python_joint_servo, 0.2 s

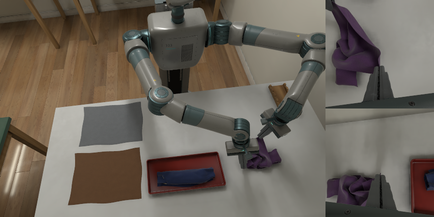R joints 96 -10 -100 59 -93 65 -101, 734 218 950, 32 21 -92, -11 -96 -26, 2. L joints 110 56 -115 102 103 -76 -30, 595 357 939, 0 -9 -100, -95 -30 2, 2. Torso joints 664. Base. Camera 956 -133 1934, -51 1 -86, 11 99 -6
right.servo_j([1.680, -0.167, -1.737, 1.023, -1.624, 1.142, -1.755])
right.gripper.move(0.002)
left.servo_j([1.919, 0.978, -2.010, 1.779, 1.789, -1.326, -0.530])
left.gripper.move(0.002)
torso.move(0.664)
base.move(0.000, 0.000, 0.000)

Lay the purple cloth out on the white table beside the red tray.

right.servo_j([1.697, -0.138, -1.703, 1.069, -1.600, 1.137, -1.778])
right.gripper.move(0.000)
left.servo_j([1.959, 1.031, -1.992, 1.822, 1.834, -1.353, -0.429])
left.gripper.move(0.000)
